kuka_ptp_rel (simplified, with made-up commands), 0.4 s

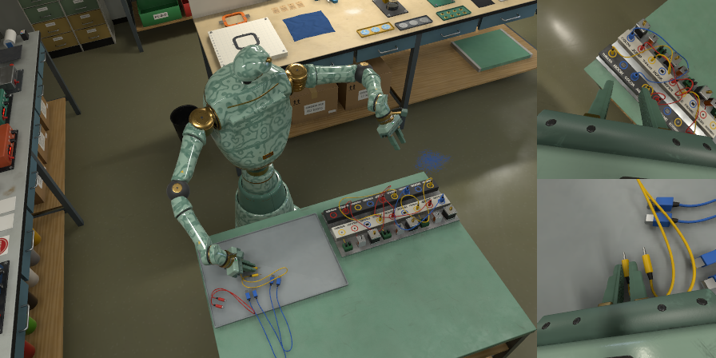R joints 68 51 -87 55 -63 63 -103, 565 -351 20, 28 62 -74, 91 -42 -1, 10. L joints 78 68 -63 105 87 -96 83, 553 422 258, 57 18 -80, 33 -94 2, 40. Torso joints 390. Base. Camera 1425 -634 1640, -58 28 -77, 53 84 -9

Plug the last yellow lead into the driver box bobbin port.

R: PTP_REL {A1 2.95, A2 2.85, A3 -0.58, A4 5.01, A5 -1.92, A6 0.37, A7 4.07}
R: GRIP(0.0)
